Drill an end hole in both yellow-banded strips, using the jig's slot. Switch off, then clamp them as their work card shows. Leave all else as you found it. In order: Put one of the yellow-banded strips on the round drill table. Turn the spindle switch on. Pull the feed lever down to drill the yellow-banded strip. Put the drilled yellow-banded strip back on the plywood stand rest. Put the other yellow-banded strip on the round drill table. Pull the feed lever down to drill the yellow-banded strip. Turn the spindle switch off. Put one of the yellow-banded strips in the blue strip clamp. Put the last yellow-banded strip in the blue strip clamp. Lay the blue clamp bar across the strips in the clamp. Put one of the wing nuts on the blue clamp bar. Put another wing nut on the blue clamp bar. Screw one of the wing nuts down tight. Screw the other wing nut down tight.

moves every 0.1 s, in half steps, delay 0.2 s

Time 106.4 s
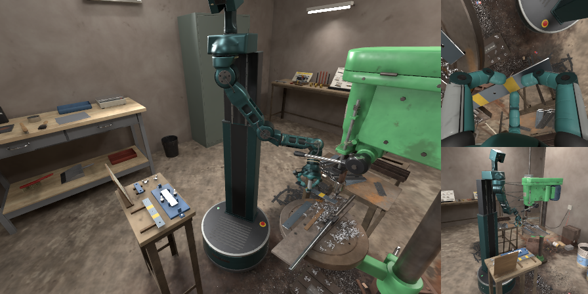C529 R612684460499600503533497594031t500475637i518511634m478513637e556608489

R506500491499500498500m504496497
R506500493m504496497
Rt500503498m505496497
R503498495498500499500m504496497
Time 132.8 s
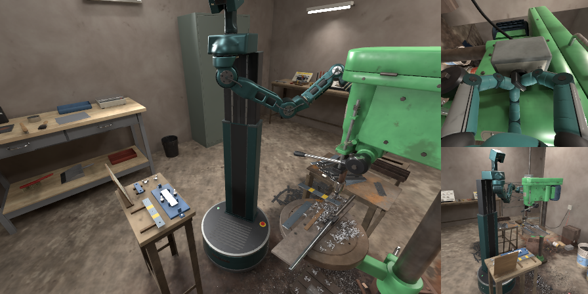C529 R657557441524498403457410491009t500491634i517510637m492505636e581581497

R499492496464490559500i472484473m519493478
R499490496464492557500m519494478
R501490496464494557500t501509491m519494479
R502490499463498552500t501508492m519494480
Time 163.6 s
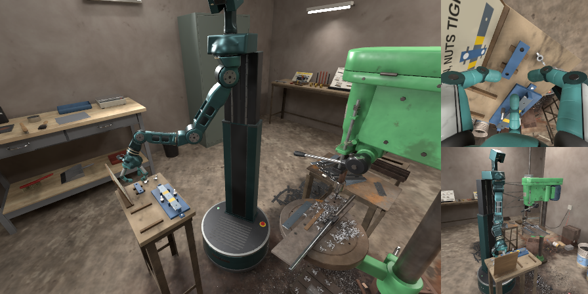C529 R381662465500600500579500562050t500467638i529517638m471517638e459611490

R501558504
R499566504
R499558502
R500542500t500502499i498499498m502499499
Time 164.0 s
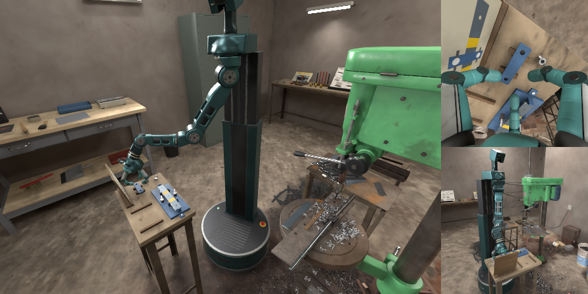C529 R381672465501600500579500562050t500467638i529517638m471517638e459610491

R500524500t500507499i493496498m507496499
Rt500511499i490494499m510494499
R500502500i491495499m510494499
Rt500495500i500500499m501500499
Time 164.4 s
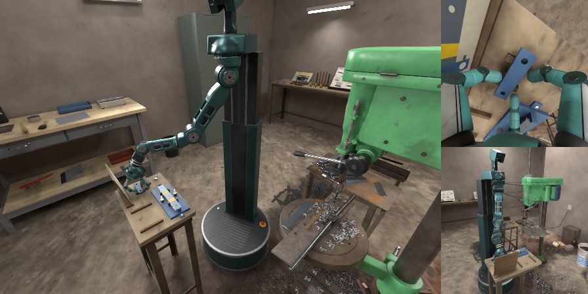C529 R381679465501600500579500562042t500471637i525515637m475515637e458610491

Rt500497499i498499497m502499497
Rt500501497i495497495m504497495
Rt500508496i490494495m510494495
hold
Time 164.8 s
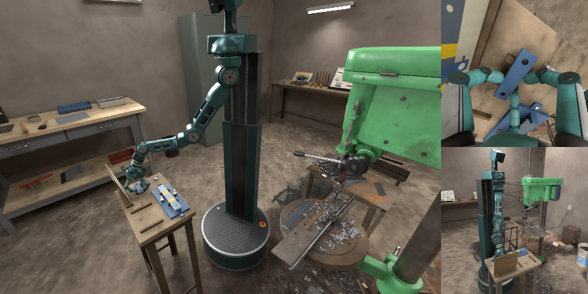C529 R381680465500600500579500562034t500471637i521512635m480512635e458610491

Rt500508497i493496498
Ri495497498m505497498
hold
hold
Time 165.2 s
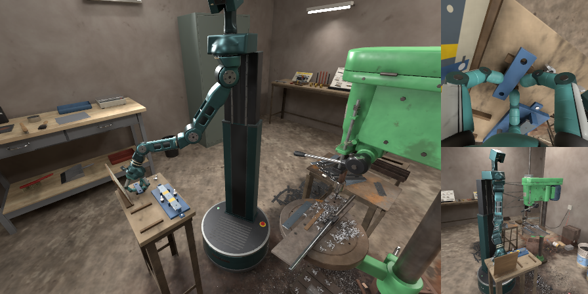C529 R381679465500600500579500562028t500471637i516509634m484509634e458610490

hold
R502488501
R502474501
R498454499
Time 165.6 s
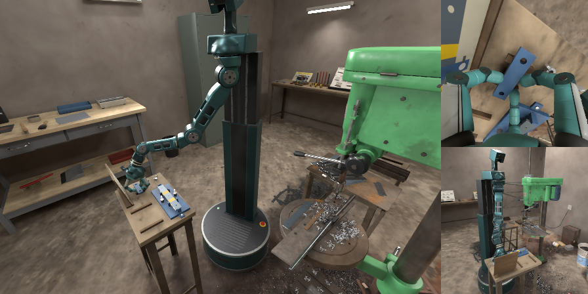C529 R381679465501600500579500562028t500471637i516509634m484509635e458610491

R498442499t500508495i497497498m504496497
R500444500i497496498m504496497
R500458500i497496497m504496497
R500478500i497496497m504496497
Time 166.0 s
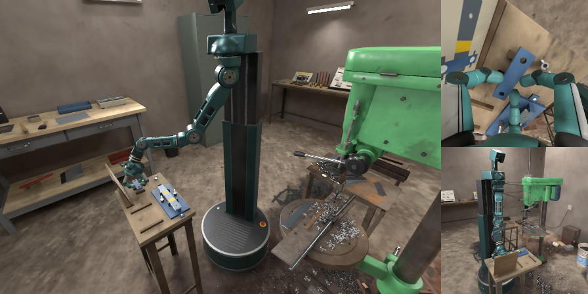C529 R381668465500600500579500562027t500471637i516509635m484509635e459611491

Ri497496497m503496497
Ri497496497m503495497
Ri497496497m503495497
R500498500502498501500i497496497m503495497
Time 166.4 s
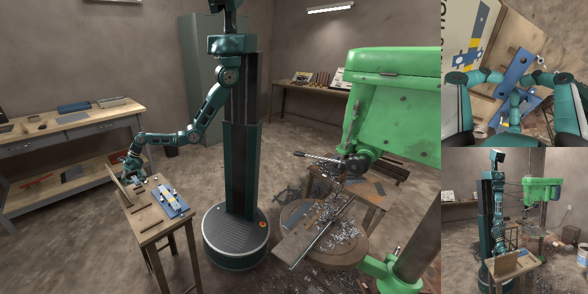C529 R381666465501600500579500562027t500471637i516509635m484509635e459611491

R502498499504494501500i497495497m503495497
R504498499504488501500i498495497m503495497
R507500498506478502500i498495497m503495497
R509500498510468503500i498495497m503495497
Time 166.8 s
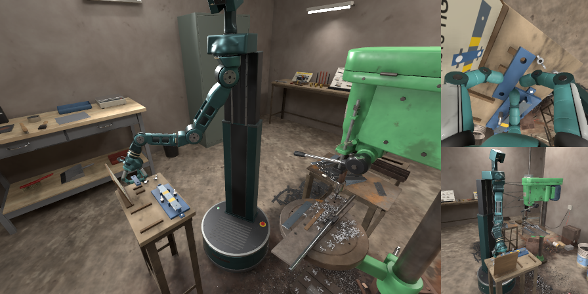C529 R381666465500600502576499565027t500471637i516509635m484509635e459611490

R514500495515458504500i498495497m503495497
R514500493517448507500i498495497m503495497
R517502492517438507500i498495497m502495497
R517504492519430505500i498495497m502495497
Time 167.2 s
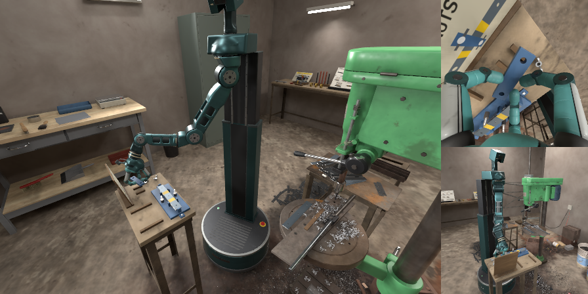C529 R384666465495599511553493585027t500471637i516509635m484509635e460611489

R515506490519424505500i498495497m502495497
R514506487517420505500i498495497m502494497
R510506484515418504500i498495497m502494497
R509506482515418504500i498495497m502494497
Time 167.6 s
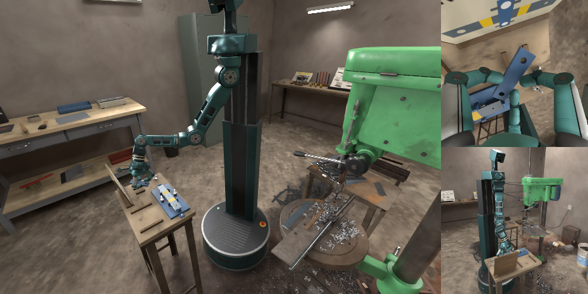C529 R387668462481596519494480598027t500471636i516509635m484509635e461611488

R506506479514418502500i499495497m502494497
R504506478510418501500i499495497m502494497
R502504476508416500500i499495497m502494497
R502504476508416500500t500508497i499495498m502494498
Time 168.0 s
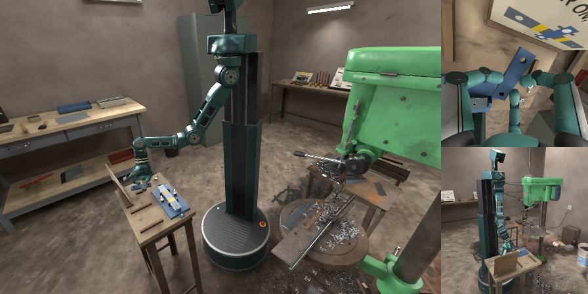C529 R388669458470594513446472579027t500471636i516509634m484509635e458609485

R503504474506416502500i499495498m502494498
R501504471503418503500i499495498m502494498
R501504473503418503500t500508496i495497497m505497496
R501502473505418505500
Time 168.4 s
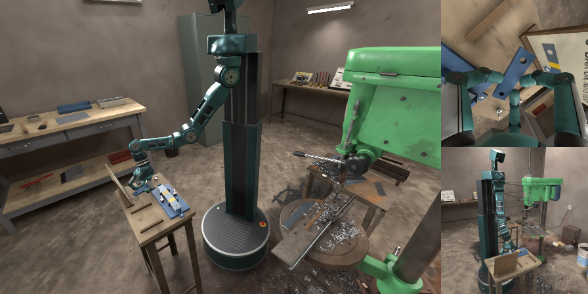C529 R388670451465594495409467525027t500471637i516509634m484509635e454605482

R503500474504416507500
R505500474504416507500
R508496479506418508500
R510492480508418508500
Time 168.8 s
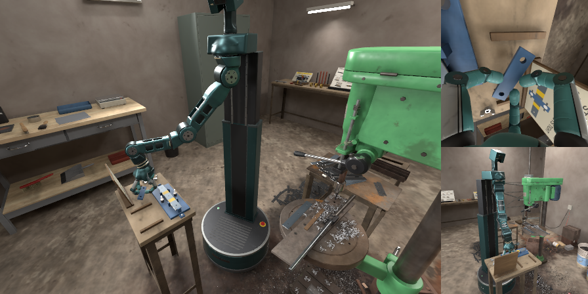C529 R389671446469592477413463466027t500471637i516509635m484509635e452602479

R513488481510418509500
R517484484512418509500
R523482485514418508500
R527476484514418508500
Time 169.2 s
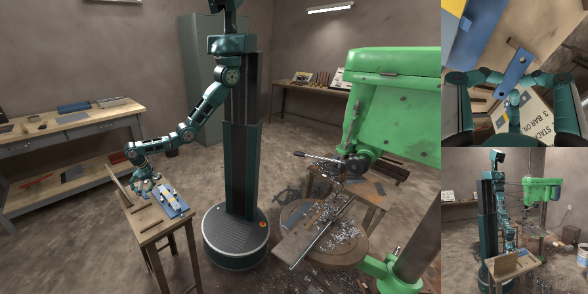C529 R392668442480593469452463421027t500471637i516509635m484509635e454603476

R533470484517418507500
R541470486519418507500
R551474487521422506500
R563482490522428502500
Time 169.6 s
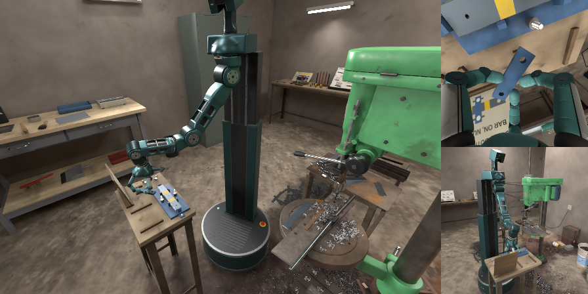C529 R400663439493596473508474404027t500471637i516509635m485509634e460606473

R570492494523436500500
R577502500521446497500
R577508506519458493500
R570512508517468492500
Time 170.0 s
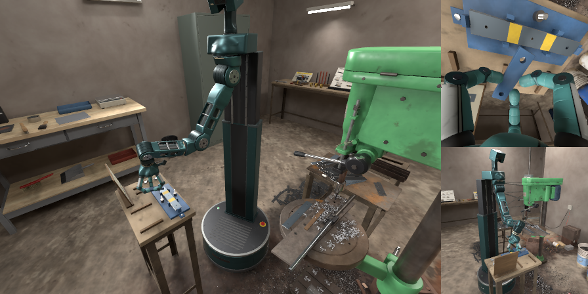C529 R413661438501599486546487412027t500471637i515509635m485509634e471613472

R554512506512478493500
R536508505508486494500
R516502502
hold
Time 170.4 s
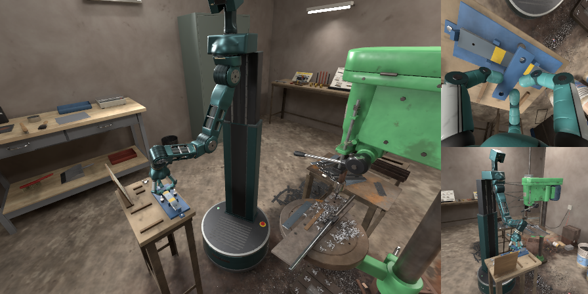C529 R425664440508600497561493421027t500471637i515509635m485509634e478616474

R500500500500500500500
hold
hold
hold
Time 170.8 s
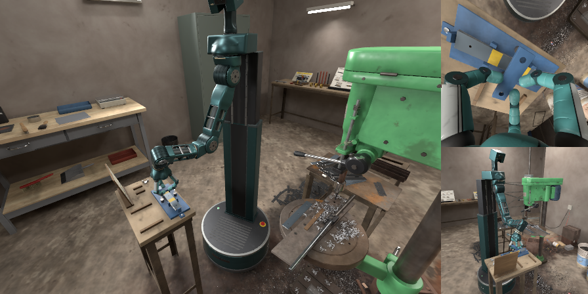C529 R426664440508600497562493422027t500471637i515509635m485509634e479616474

hold
R502510501502500499500
R502522501
R502524499
R502520501
R500520500
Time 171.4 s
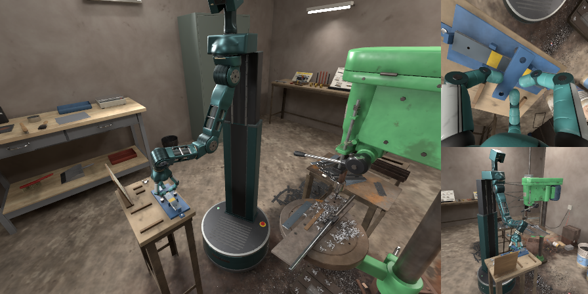C529 R426667440509600498562493422027t500471637i515509635m485509634e479616474

R500522500
R500524500
R502524501
R500514500
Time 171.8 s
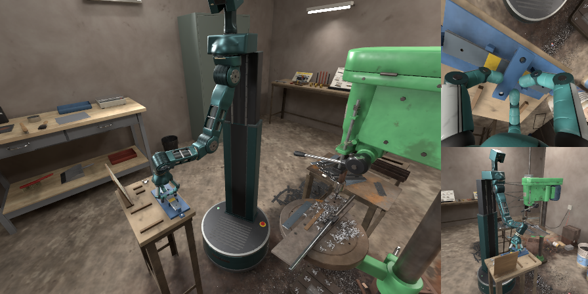C529 R426673440509600498562493422027t500471637i515509635m485509634e479616474

hold
hold
Ri496498497
R500498500t500506497i500500499m500500499
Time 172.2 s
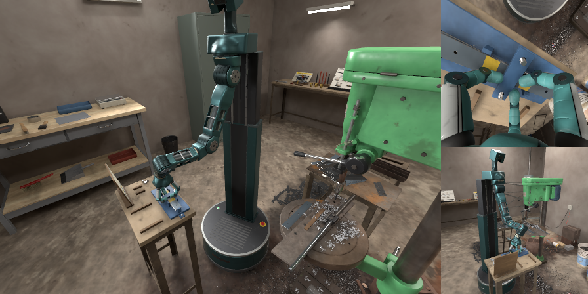C529 R426675440509600498562493422027t500470637i515509634m485509634e479616474

Rt500501499i507504501m493504501
R500496500t500497500i512507502m488507502
Ri513507503m487507503
Rt500497500i508505502m492505502
R500498500
R500498500
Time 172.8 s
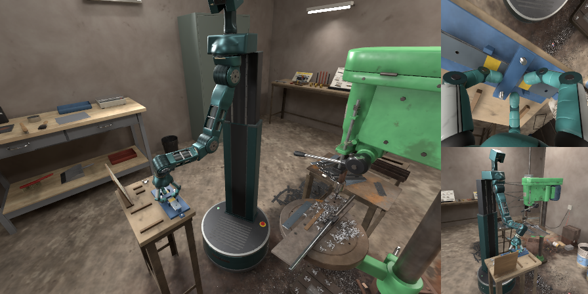C529 R426674440509600498562493422046t500468637i527515637m473515637e479616474

R500498500
Rt500501500
hold
hold
R500482500t500505500i496497500m505497500
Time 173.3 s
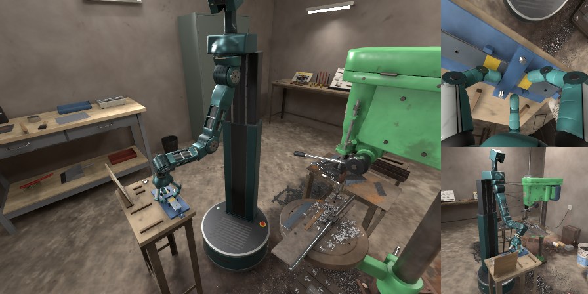C529 R426674440509600498562493422049t500467637i528516637m472516637e479616474

R497464503500498500500
R481452516501492498500i496498499m504498499
R463452531501484498500t500504499i495497499m505497499
R436476553499474498500t500502499i498499499m502499499
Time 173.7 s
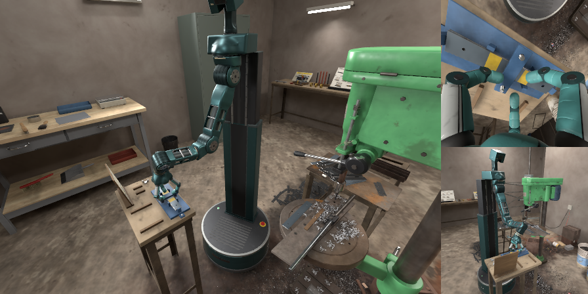C529 R425667441509600499564493423040t500472637i525514637m476514637e478616474

R416504573496464499500t500504499i496498498m504497498
R407518583496460501500t500500501i499500500m500500501
R407518583497460503500t500501500i497498499m503498499
R411518584498460506500t500500501i499500501m501500501
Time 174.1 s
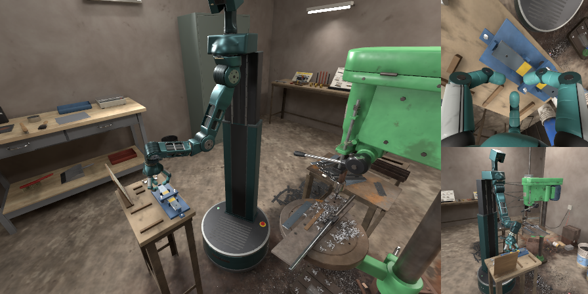C529 R409666455511599499580491441033t500475636i521512635m479512635e472616480

R413516584497460510500t500501499i498499499m502499499
R421514580499464512500t500504498i495497498m505497498
R432512569499470512500t500501500i499499500m501499500
R449510551499478510500i501501501m499501501
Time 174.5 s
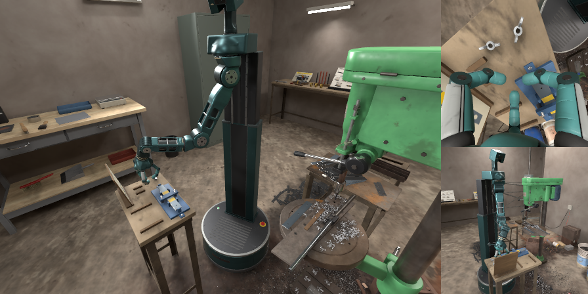C529 R388669475505600500595495468026t500477635i518510635m482510635e466614488

R468504533500486508500
R486502515500492506500i502501501
hold
R500500500
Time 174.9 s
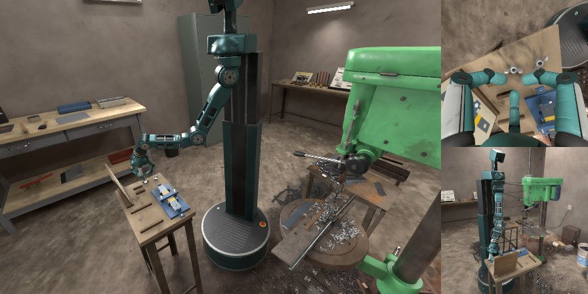C529 R382671481500600500597500477030t500476636i520512636m480511636e464614492

hold
hold
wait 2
R502514501
R501528502
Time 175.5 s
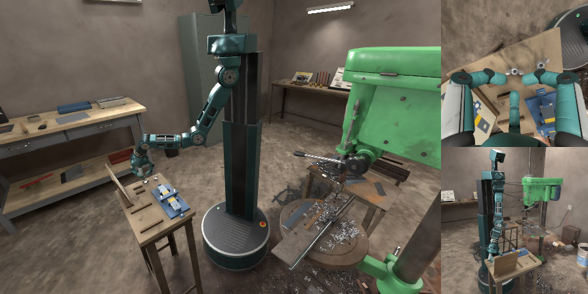C529 R382671481500600500597500477030t500476636i520512636m480512636e464614492

R501542504
R499546504
R499542502
R500532500t500503500i498499500m502499500
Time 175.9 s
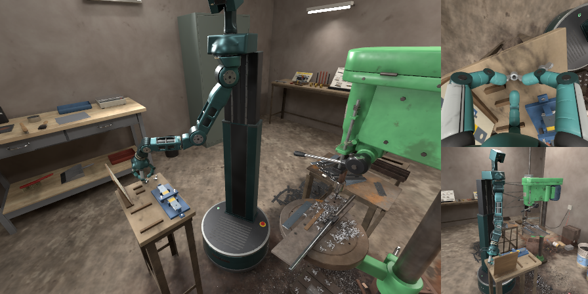C529 R382680482500600500597500477030t500476636i520512636m480512636e463614492

R500518500t500509500i493496500m507496500
Rt500512500i490494500m510494500
R500502500t500503500i497498500m502499500
Rt500501499i497498498m503498498
